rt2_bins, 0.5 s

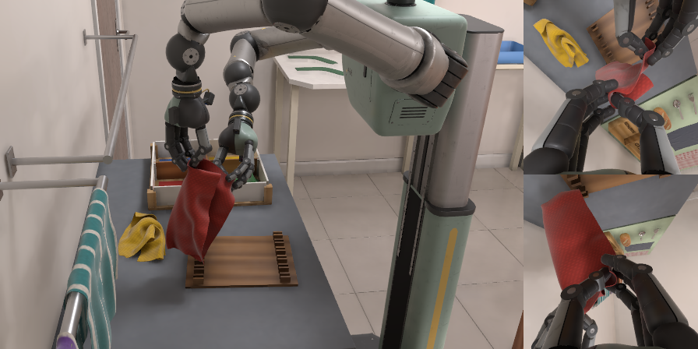R 438 101 235, 21 81 -55, -97 25 0, 0, tips 0 -8 146, 23 -4 145, 0 10 148, -23 -4 145. L 530 118 297, -1 0 -100, -78 63 1, 0, tips 0 9 144, 23 1 145, 0 -9 147, -23 2 145. Base. Camera 549 1211 800, -14 -89 -44, -99 15 3

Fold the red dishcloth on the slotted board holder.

0 128 128 128 128 128 128 255 128 128 128 128 128 128 128 128 128 128 128 128 128 130 135 128 128 128 153 128 153 131 128 103 130 128 103 130 128 99 130 128 128 128
